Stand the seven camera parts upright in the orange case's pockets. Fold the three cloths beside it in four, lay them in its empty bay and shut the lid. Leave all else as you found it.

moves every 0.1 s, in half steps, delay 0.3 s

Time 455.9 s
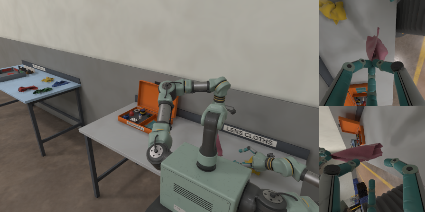C527 R609692469446542573482579441065t500460647i536520647m465520647e676663366 L581661506500600500473500404000t500510644i506495643m495497642e511612509

hold
hold
hold
hold
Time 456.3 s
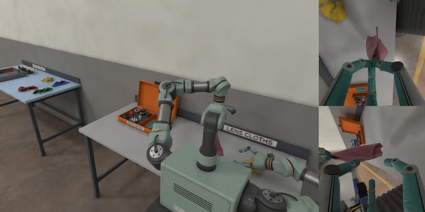C527 R609692469446542573482579441065t500460647i536520647m465520647e676663366 L581661506500600500473500404000t500510644i506496643m495497642e511612509

hold
R491498505i499500500
R483500512500502500500
R467502525
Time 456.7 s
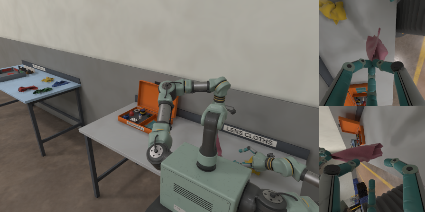C527 R609692469446542573482579441065t500460647i536520647m465520647e676663366 L581661506500600500473500404000t500510644i506496643m495497642e511612509

R453506537500506500500
R444506548500506500500
R440508552500508500500
R444510550e479540581
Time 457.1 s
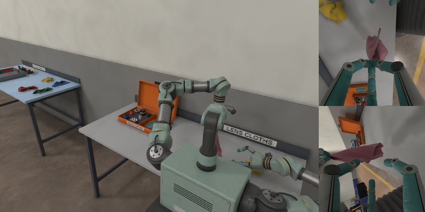C527 R605693472447542573481578441065t500460647i535520647m465520647e676666371 L581661506500600500473500404000t500510644i506496643m495497642e511612509

R451512545e478534572
R459514542501504498500e478530562
R466514539e479526555
R470516537e478526549
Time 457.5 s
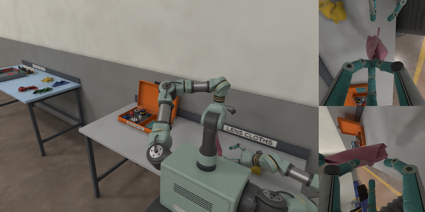C527 R598695480449542575479578441065t500460647i535520647m465520647e674671381 L581661507500600500473500404000t500510644i506496643m495497642e511612509

R471518536e479524545
R475518531e482520539
R480514525
R486508514
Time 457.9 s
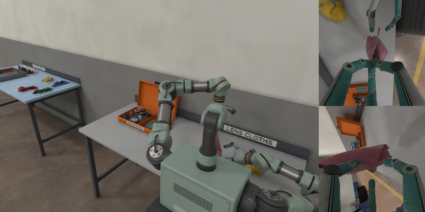C527 R592698487450543575479579442065t500460647i535520647m465520647e670677392 L581661506500600500473500404000t500510644i506496643m495497642e511612509

R492502507
hold
Rt500503500i497499500m503498500
Rt500505499i494497499m506496499
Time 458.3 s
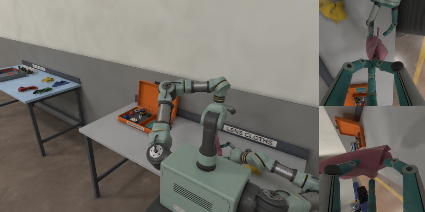C527 R590700490450543575479579442065t500460647i535520647m465520647e668679395 L581661507500600500473500404000t500510644i506496643m495497642e511612509

Rt500503500i498499500m502499500
Rt500506499i494496499m507496499
Rt500502500i499499500m501499500
Rt500504499i495497499m505497499
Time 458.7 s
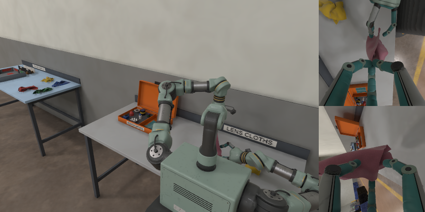C527 R589700490450542576479579442056t500463646i531518646m469518646e668679396 L581661506500600500473500404000t500510644i506496643m495497642e511612509

Rt500502500i498499500m502499500
Ri497498499m504498499
R497498498t500508498i490494497m511494497
Rt500501500i499499500m502499500
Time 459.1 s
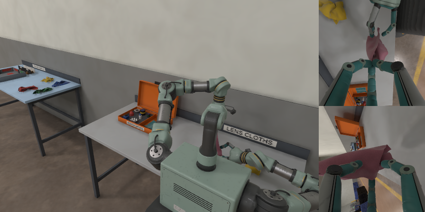C527 R589700490450542576479579442048t500467646i528516646m473515646e668679396 L581661506500600500473500404000t500510644i506496643m495497642e511612509

Rt500505499i494496499m506496498
Rt500498501i502502502m498501501
R498496496t500504499i495497499m505497499
Rt500500501i503502502m496503502
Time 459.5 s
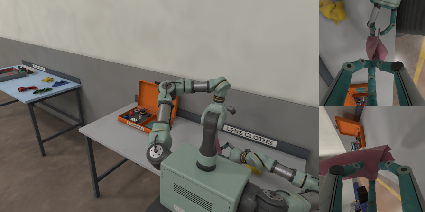C527 R589700490450542576479579442038t500471645i523513645m478512645e667679396 L581661506500600500473500404000t500510644i506496643m495497642e511612509

Rt500502500i498499500m502499500
R497498498t500500502i501501502m498501502
Rt500502500i496498499m503498499
Rt500508498i489493496m511494496
Rt500502499i497498499m502499499
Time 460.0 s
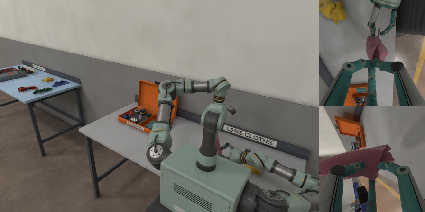C527 R589700490450542576479579442035t500473646i522513646m479512645e668679396 L581661506500600500473500404000t500510644i506496643m495497642e511612509

Rt500502501i501500502m499501502
Rt500500501i501501501m499501501
Rt500500501i503502502m497502502
hold
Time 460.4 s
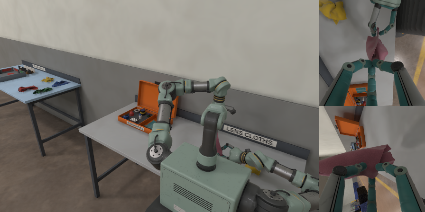C527 R589700490450542576479579442023t500478645i516509644m484509644e667679396 L581661506500600500473500404000t500510644i506496643m495497642e511612509

Rt500503500i499500501m501499501
R498498496t500503499i496497498m504498499
Rt500502500i498499500m502499500
Rt500504499i494497498m505497498
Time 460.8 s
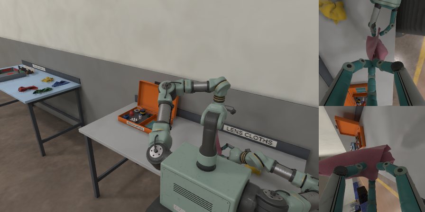C527 R589700490450542576479579442029t500477646i519511647m481511646e667679396 L581661506500600500473500404000t500510644i506496643m495497642e511612509

R497496498t500508497i489494495m510494495
Rt500501501i500500501m500500501
Rt500502499i497498499m503498499
R497498498t500506497i492495496m508495496
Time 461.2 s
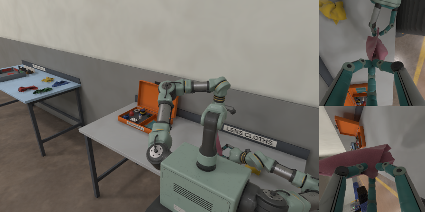C527 R589700490450542576479579442019t500481646i515509646m485509645e667679396 L581661506500600500473500404000t500510644i506496643m495497642e511612509

Rt500513494i485491491m516491491
Rt500512495i486492491m515492491
Ri488494493m512494493
Rt500508496
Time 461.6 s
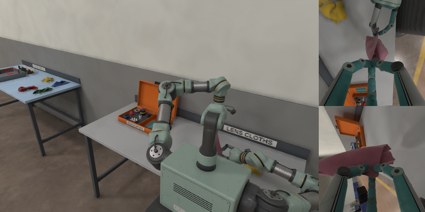C527 R589700490450542576479579442004t500488643i508504643m492504643e667679396 L581661506500600500473500404000t500510644i506496643m495497642e511612509

R497498498i488494493
Rt500508496m513493493
hold
hold
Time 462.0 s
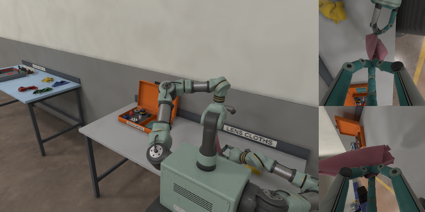C527 R589700490450542576479579442000t500491643i506503642m493503642e667679396 L581661506500600500473500404000t500510644i506496643m495497642e511612509

R498496496t500509496i487494492m513493492
hold
Rt500510495
Rm514493491
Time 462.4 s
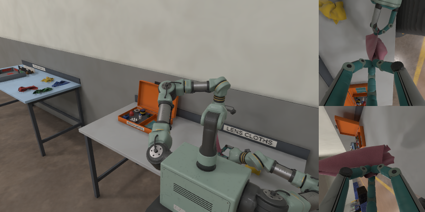C527 R589700490450542576479579442000t500490643i507502643m493503643e667679396 L581661506500600500473500404000t500510644i506496643m495497642e511612509

R498498499i486493491
hold
hold
Rt500510495
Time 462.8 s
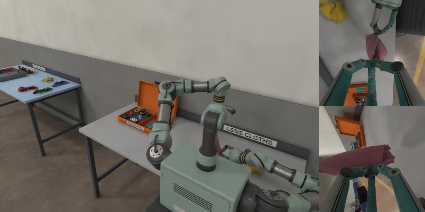C527 R589700490450542576479579442000t500491644i506502643m493503643e667679396 L581661506500600500473500404000t500510644i506496643m495497642e511612509

hold
R498498496
hold
hold
R500498497
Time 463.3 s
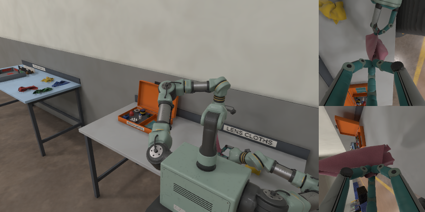C527 R589700490450542576479579442000t500491644i506502643m493503643e667679396 L581661506500600500473500404000t500510644i506496643m495497642e511612509

hold
hold
hold
hold
